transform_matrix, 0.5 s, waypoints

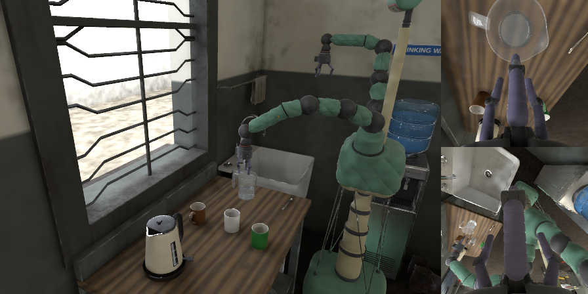R 408 -304 659, 0 0 -100, -50 -87 0, 102. L 626 476 203, 1 -8 -100, -77 -63 4, 51. Camera 23 1877 940, 44 -82 -36, -88 -48 1
right matrix: 0.867 -0.498 -0.003 0.408 -0.498 -0.867 -0.003 -0.304 -0.001 0.004 -1.000 0.659; gripper: 0.102
left matrix: 0.634 -0.773 0.011 0.626 -0.770 -0.633 -0.080 0.476 0.069 0.042 -0.997 0.203; gripper: 0.051

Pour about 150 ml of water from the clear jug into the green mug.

right matrix: 0.867 -0.498 -0.003 0.408 -0.498 -0.867 -0.003 -0.304 -0.002 0.004 -1.000 0.659
left matrix: 0.625 -0.780 0.009 0.628 -0.777 -0.624 -0.081 0.473 0.069 0.043 -0.997 0.160
